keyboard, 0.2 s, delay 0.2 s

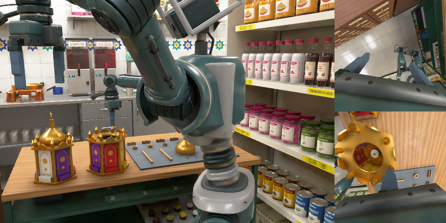R -272 332 1438, -1 100 1, -41 -1 91, 0. L -275 55 657, 0 100 0, 31 0 95, 110. Base. Camera 538, 0 19 98, 100 1 0

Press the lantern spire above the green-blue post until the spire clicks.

R> a22 r6 s9
